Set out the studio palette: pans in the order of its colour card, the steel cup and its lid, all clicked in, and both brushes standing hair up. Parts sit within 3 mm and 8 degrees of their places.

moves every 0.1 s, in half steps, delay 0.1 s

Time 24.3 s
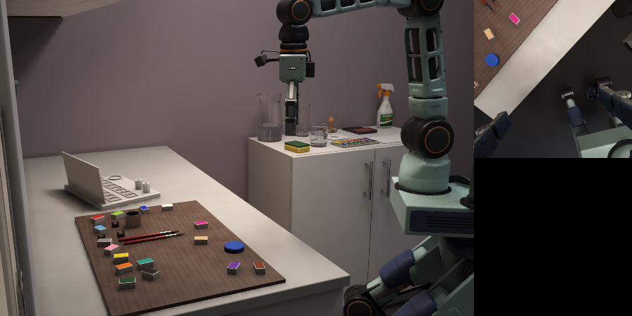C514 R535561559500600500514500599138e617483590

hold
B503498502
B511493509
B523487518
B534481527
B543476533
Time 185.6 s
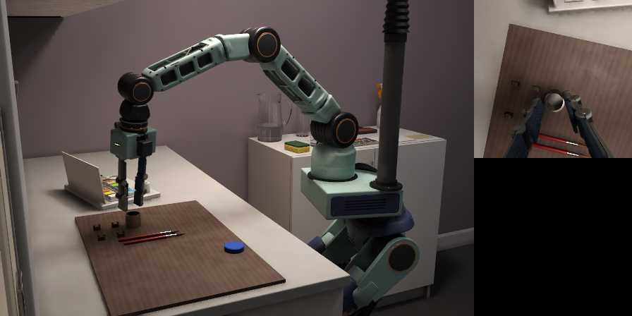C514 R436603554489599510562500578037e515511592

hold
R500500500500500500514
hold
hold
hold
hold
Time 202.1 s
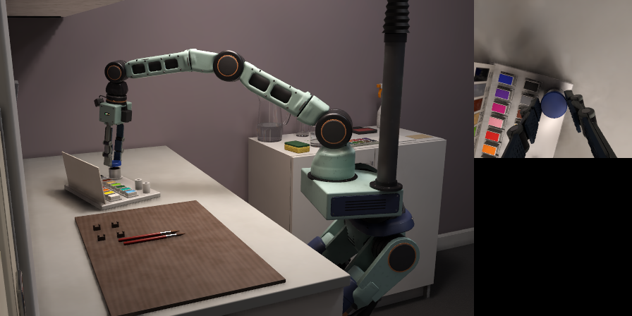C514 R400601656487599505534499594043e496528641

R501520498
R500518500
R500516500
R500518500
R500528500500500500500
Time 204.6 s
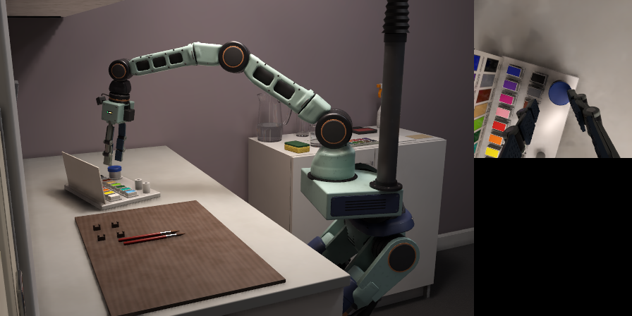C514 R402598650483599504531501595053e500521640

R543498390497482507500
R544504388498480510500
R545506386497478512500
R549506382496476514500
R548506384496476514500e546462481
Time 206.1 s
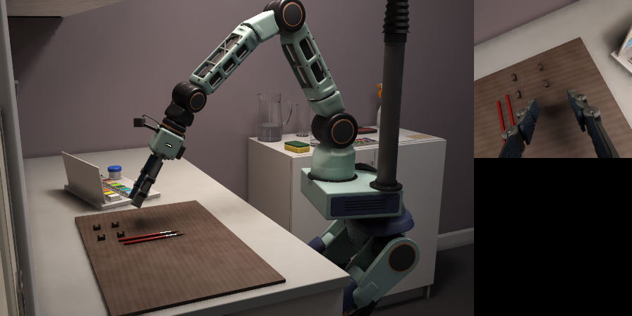C514 R440602557452586481469503595053e533493611

R535512409502488512500
R527514427500490509500
R519518451
R509518474
R505510489
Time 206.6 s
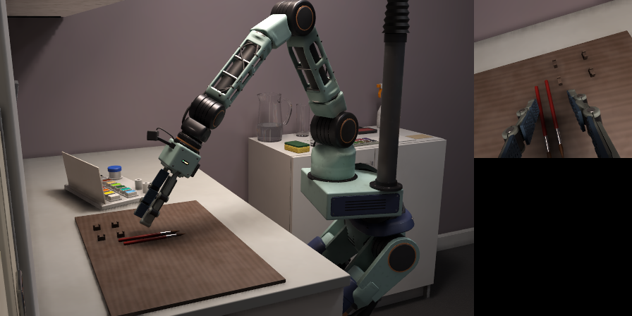C514 R448606537448582478461500592053e538494596

hold
hold
hold
hold
R500500500500498500463
hold
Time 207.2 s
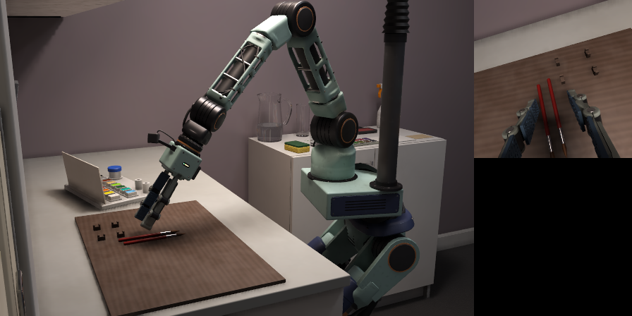C514 R448607536448582477460500592051e538495595

R500500500500500500500
hold
hold
hold
R500502500
R500518500
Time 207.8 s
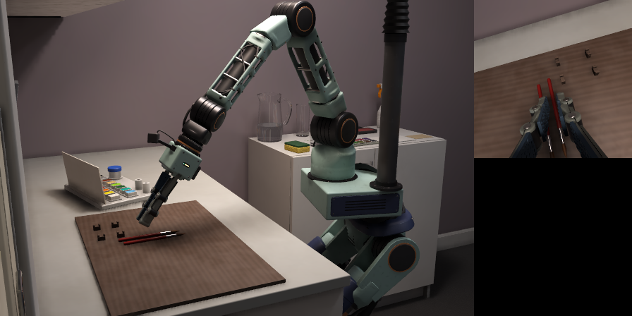C514 R448607536448582477460500592016e538495595

R500534500
R500536500
R500526500
R499516502
hold
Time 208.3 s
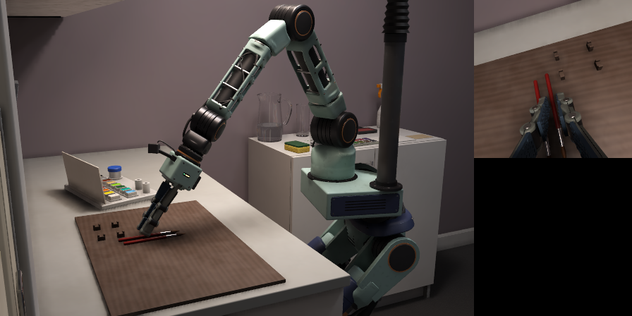C514 R448614536448582477460500592016e536497591

hold
hold
R501500498500500500484
hold
R500500500
hold
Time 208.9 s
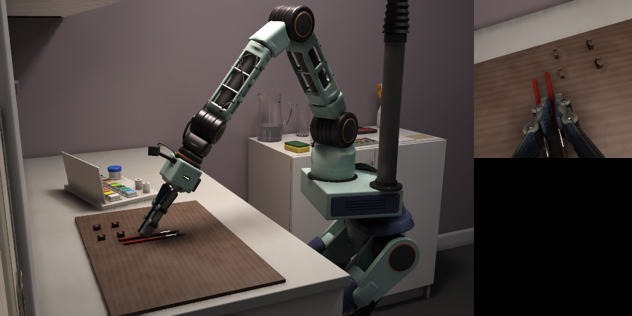C514 R448614536448582477460500592008e536498590

hold
hold
R499488502
R500470504
R497458518509496500500
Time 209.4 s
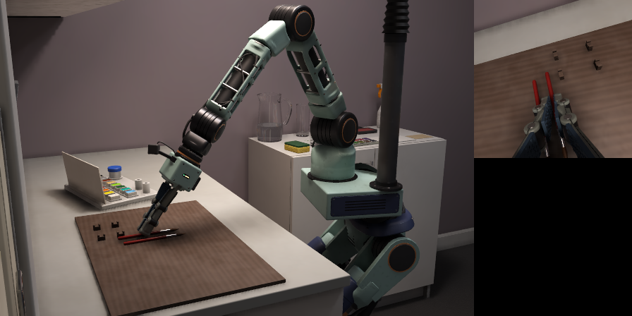C514 R448613536448582477460500592007e536497591

R493456541523492497500
R489458561537488494500
R486464577548484490500
R485472581552480486500
R485478581555478483500
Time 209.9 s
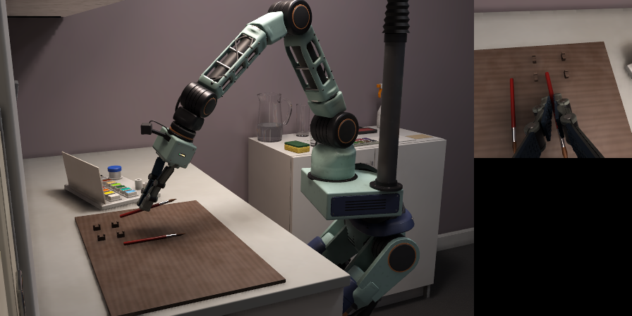C514 R445602551453588497450476583007e536494600

R484480576554478480500
R485480574553478477500
R484482572553478473500
R484484572552480470500
R485486570548480469500
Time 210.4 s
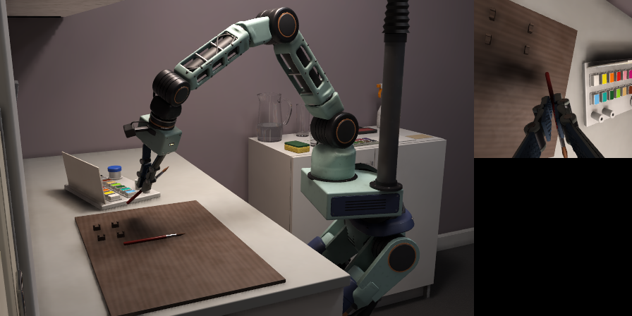C514 R441595573472588537425456548007e525502597

R484484572546480465500
R485484574545482463500
R484484576544482460500
R484484578540484458500
R483484584537486455500
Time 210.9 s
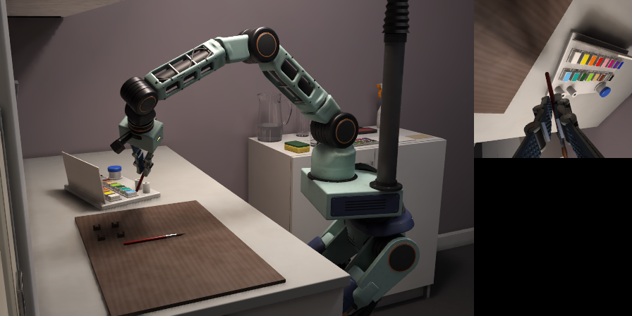C514 R437591591491575565407471520007e514512593

R484488582533490460500
R486492577529492464500
R488502562520494474500
R492512544511496485500e481518514
R496512524
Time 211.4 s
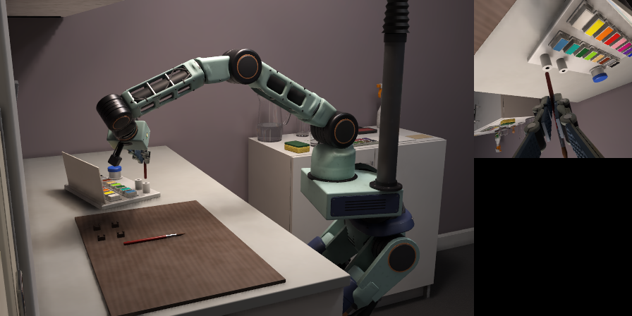C514 R433590611507557582400499509007e503525593

R498508510
hold
hold
R501506498
R501514498
R501518498
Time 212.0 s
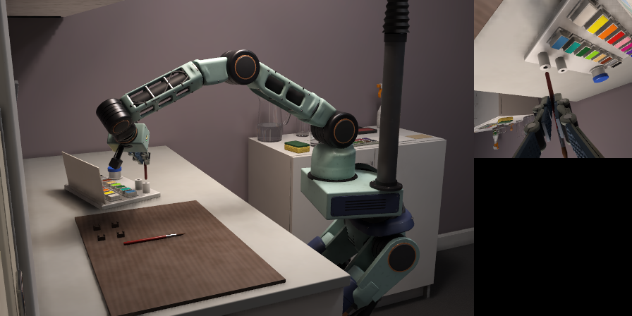C514 R433591613507557582400500509007e502526594

R500516500
R498510499
hold
R500500500
hold
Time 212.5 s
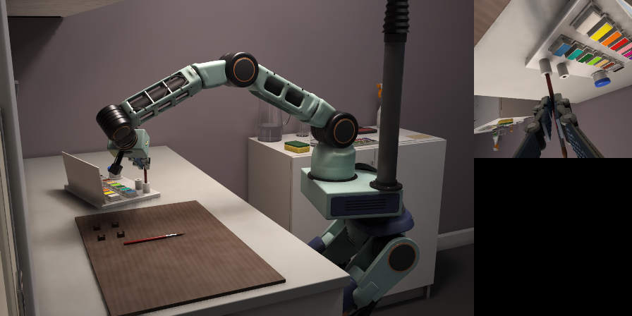C514 R433594612507557582400500509007e501527593

R500502500
R500510500
R500520500
R498526499
R498524499
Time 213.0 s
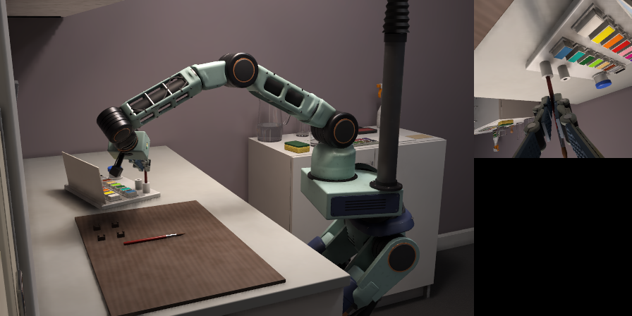C514 R433597612507557582400500509007e501528593

R500520500
R500514500
R500508500
R500504500498500499500
hold
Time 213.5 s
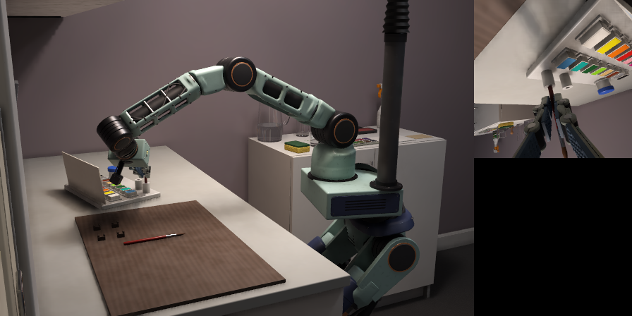C514 R433601612507556582400500509007e500530593

hold
R500504500498500499514
hold
hold
hold
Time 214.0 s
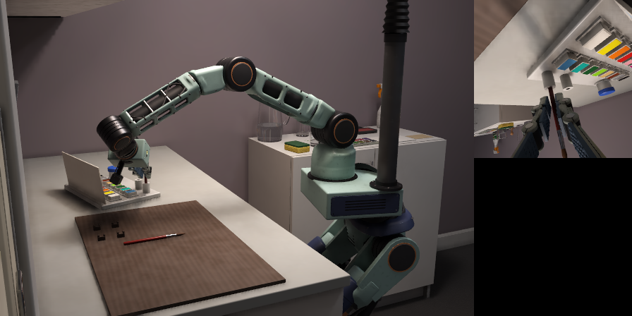C514 R433601612507557582400500509017e500530593

R499492487
R497480466
R501472444494502508500
R507476424486506522500
R515482411475510533500
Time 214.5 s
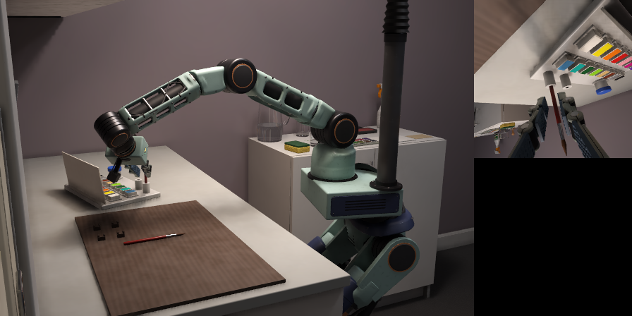C514 R432598606507559581400498509021e501530590

R520494404467514540500
R522500409462518542500
R523504412458522541500
R522506418457524538500
R522510420456524536500
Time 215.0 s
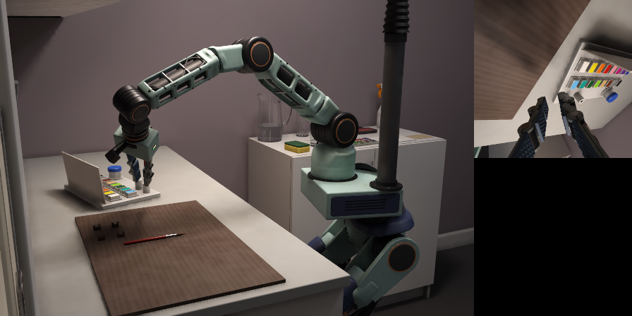C514 R438597579489582556411467532021e514513591

R521510422453526532500
R520508424452526529500
R520508424451528527500
R523510421448528523500
R522512418448528519500
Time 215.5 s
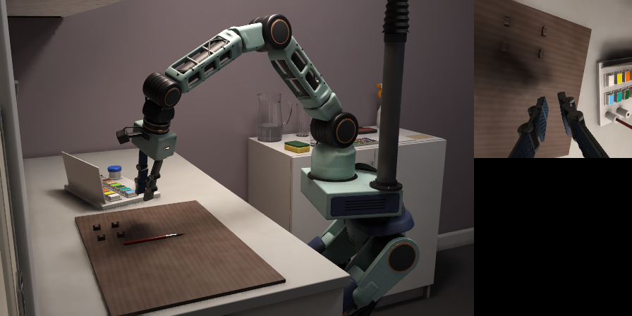C514 R444599558473594522434466567021e526501596

R521514416447528516500
R522516414451526513500
R522518418455522509500
R517520431465516505500
R513524451480510502500
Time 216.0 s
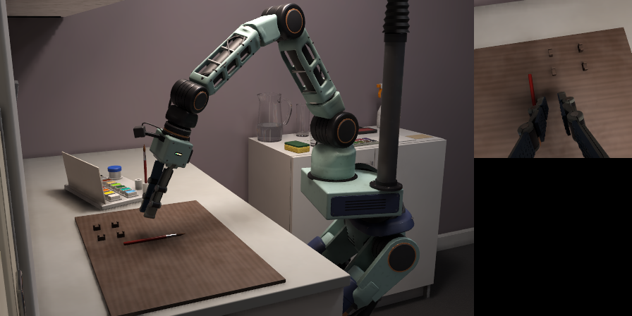C514 R450603538463592490455491589021e531497597

R507520473491504500500
R503510488497500501500
hold
hold
R499516502
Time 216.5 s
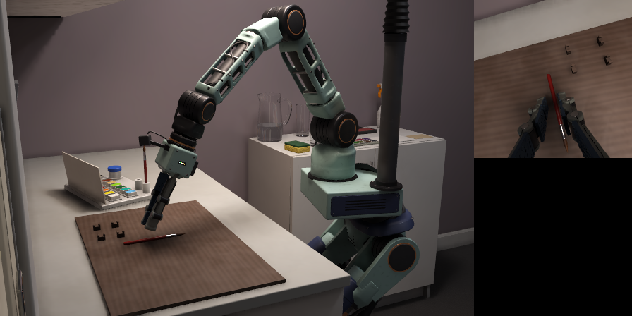C514 R452607530461591483459500591021e532498595

R500534500
R500538500
R502530501
R501514503
R499506502
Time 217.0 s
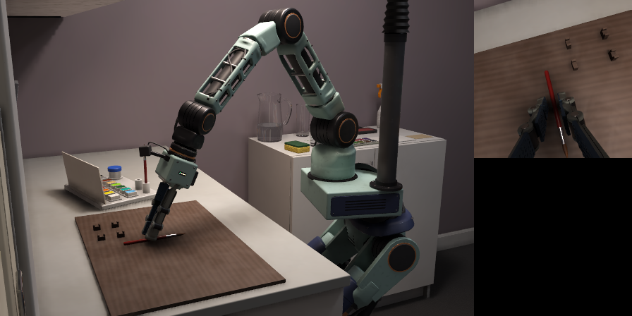C514 R452614530461591483459500591021e530500592

hold
hold
R500500500500500500479
hold
hold
hold
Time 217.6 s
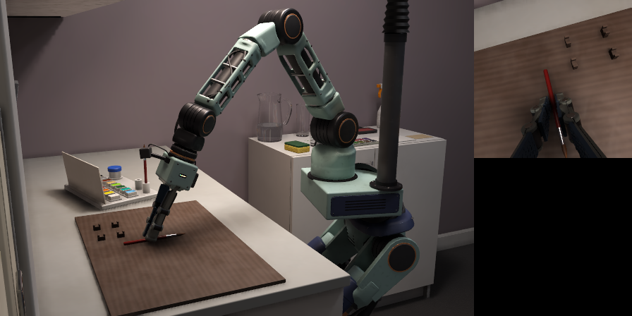C514 R452614531461591483459500591008e529500592

hold
hold
hold
hold
R499490502
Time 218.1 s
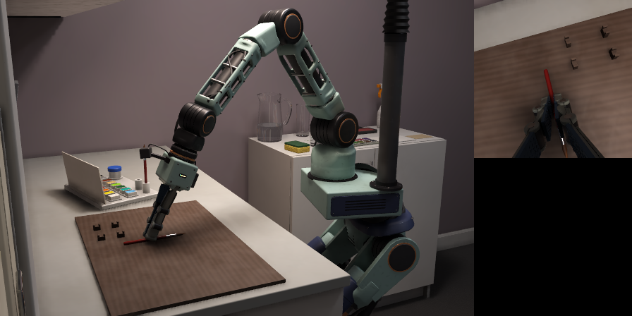C514 R452614531461591483459500591007e530500592

R498470504e502490520
R492456518507496499500e502488525
R482456542519492497500e500492520
R474462565533486495500e492500514
R464466587544480493500
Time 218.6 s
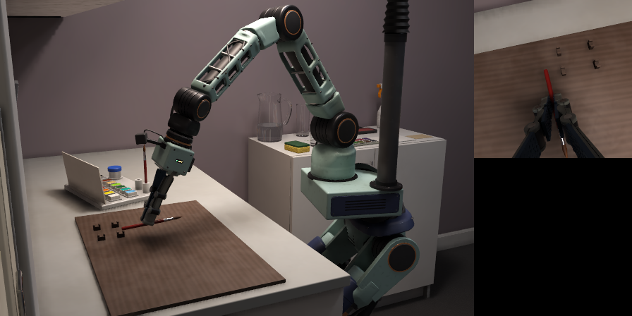C514 R448605539463593493453488587007e529498597

R459472595553478488500
R459478594555476484500
R460482592555474483500
R462482588553476479500
R463484584552476475500
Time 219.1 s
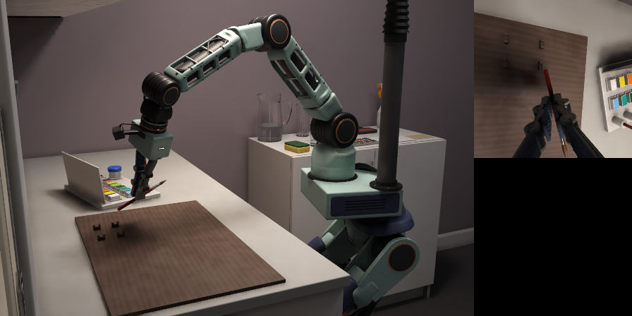C514 R439598562474592528433462564007e522504596

R463486584551478472500
R465484585550478469500
R469484587549480467500
R473484588548482464500
R475484594547482462500
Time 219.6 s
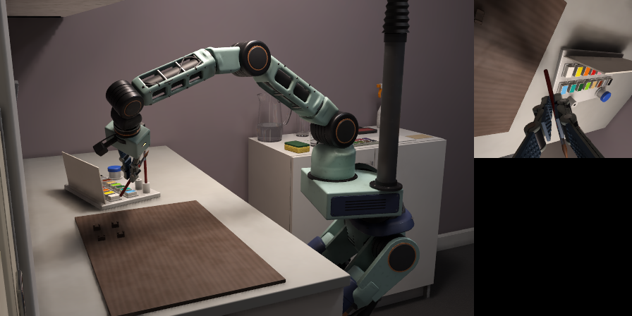C514 R429593585490577563412463530007e509520589

R480484600544484458500
R489482606540488458500
R495484602536492461500
R498492591530494467500
R498502569519496476500
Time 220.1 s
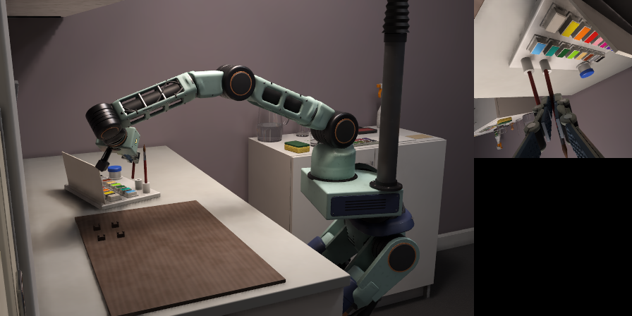C514 R426589612505549587401492510007e499535589

R501512548510498487500
R500514526
R500508509
R500502500500500500500
hold
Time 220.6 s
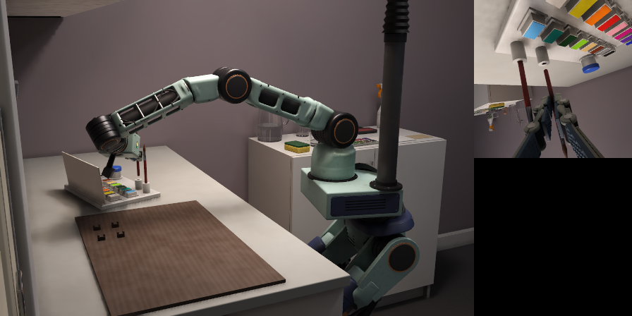C514 R426591621508542590400500509007e497537591

hold
R500508500
R501516498
R501520498
R501516498
